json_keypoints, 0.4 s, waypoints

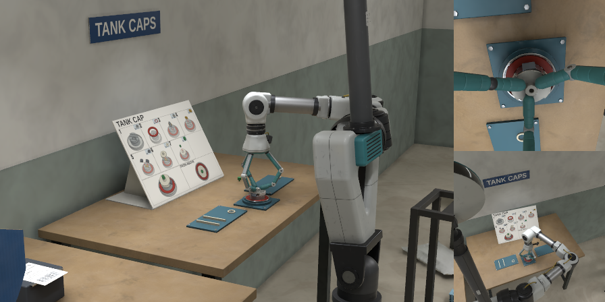R 455 -351 23, -5 3 -100, -84 54 6, 16, tips 0 -12 166, 13 7 167, -15 8 167. Base. Camera -501 1575 731, 47 -85 -25, -87 -48 0
{"arm": {"points": [460.8, -354.9, 142.5, 470.3, -361.3, 21.7, 439.9, -341.6, 23.7], "thumb": [0.0, -12.0, 165.8], "index": [13.4, 7.2, 166.8], "middle": [-14.7, 7.6, 167.4]}, "base": [0.0, 0.0, 0.000]}

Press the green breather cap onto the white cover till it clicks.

{"arm": {"points": [461.1, -355.0, 141.9, 474.9, -364.2, 20.7, 435.7, -338.7, 23.4], "thumb": [0.0, -19.5, 167.1], "index": [17.6, 9.7, 167.3], "middle": [-17.1, 9.4, 167.5]}, "base": [0.1, 0.0, 0.000]}
